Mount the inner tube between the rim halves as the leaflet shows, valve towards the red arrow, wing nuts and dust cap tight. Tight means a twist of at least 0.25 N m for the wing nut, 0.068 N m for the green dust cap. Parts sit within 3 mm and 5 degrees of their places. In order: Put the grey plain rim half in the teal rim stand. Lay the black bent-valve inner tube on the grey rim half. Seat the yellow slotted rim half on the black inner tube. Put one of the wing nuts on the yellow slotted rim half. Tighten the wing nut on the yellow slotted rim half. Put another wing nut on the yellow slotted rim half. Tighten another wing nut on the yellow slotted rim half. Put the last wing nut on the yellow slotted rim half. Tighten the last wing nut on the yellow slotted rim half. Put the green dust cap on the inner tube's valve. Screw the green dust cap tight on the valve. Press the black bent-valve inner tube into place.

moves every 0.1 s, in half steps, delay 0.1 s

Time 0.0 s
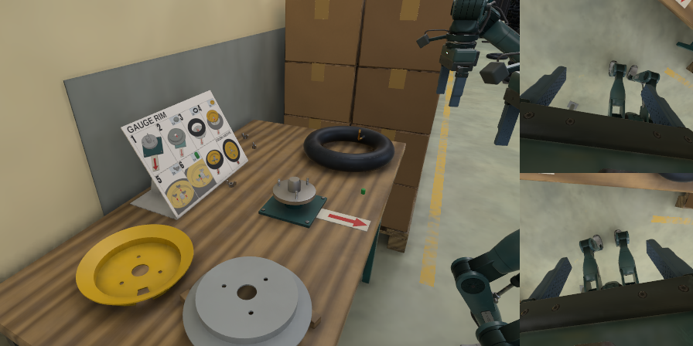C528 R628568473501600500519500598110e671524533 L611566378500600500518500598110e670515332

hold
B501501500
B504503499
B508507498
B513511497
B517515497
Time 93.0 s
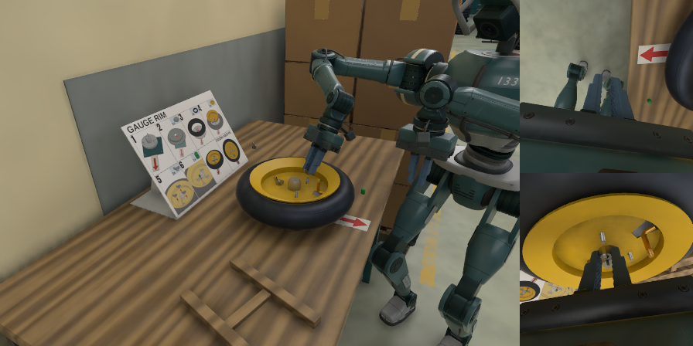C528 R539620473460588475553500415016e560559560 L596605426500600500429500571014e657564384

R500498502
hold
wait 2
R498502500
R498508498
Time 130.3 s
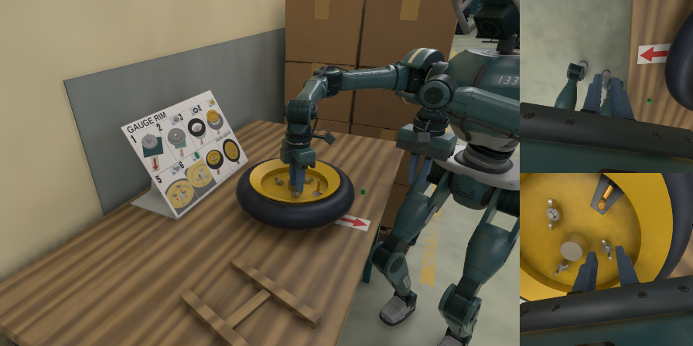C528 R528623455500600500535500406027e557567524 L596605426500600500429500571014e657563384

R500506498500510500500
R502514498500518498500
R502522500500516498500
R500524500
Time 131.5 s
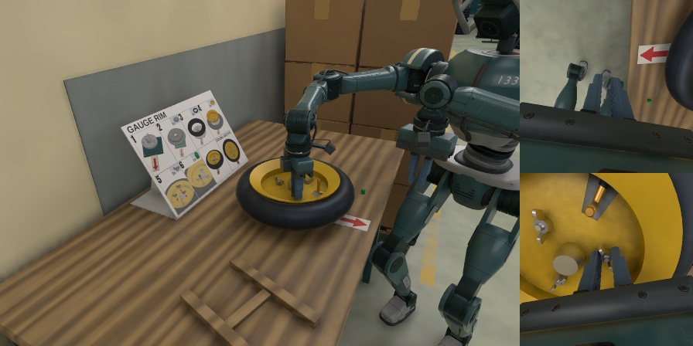C528 R529629455501600500520500402017e557570523 L596605426500600500429500571014e657563384

R500500500500608500500e500490502
R500500500500610500500
R500500500500594500500
R500500500500574500500
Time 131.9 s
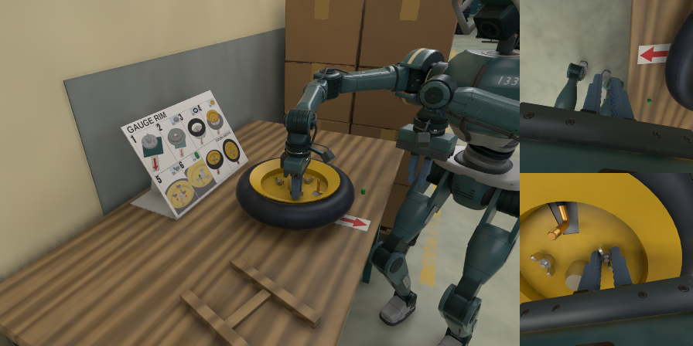C528 R529629455500600500449500414017e557568523 L596605426500600500429500571014e657564384

R500500500500566500500
R500500500500560500500
R500500500500546500500
R500502500500532500500
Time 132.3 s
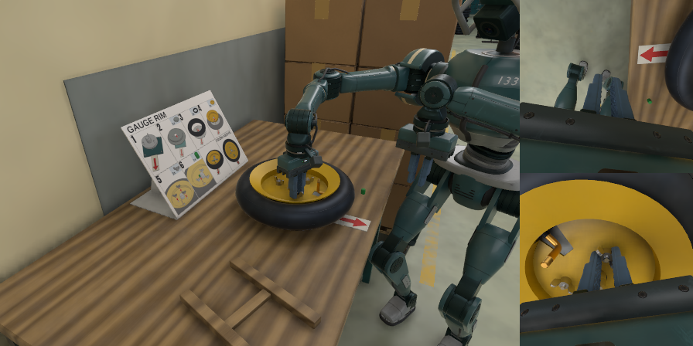C528 R529629455500600500416500445017e557568523 L596605426500600500429500571014e657563384

R500502500500524500500
R500502500500522500500
R500502500500522500500
R500502500500520500500
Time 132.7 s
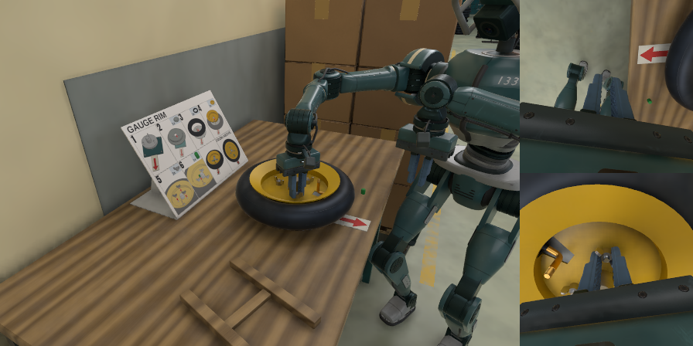C528 R529629455500600500408500460017e557568523 L596605426500600500429500571014e657563384

R500502500500514500500
R500500500500496500500
hold
hold
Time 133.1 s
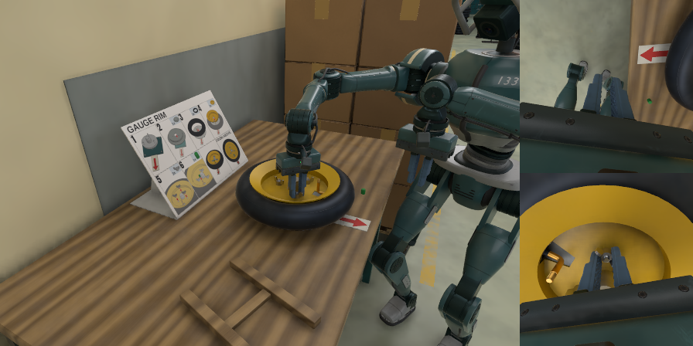C528 R529629455500600500407500464017e557568523 L596605426500600500429500571014e657564384

hold
hold
R500500500500498500511
hold
hold
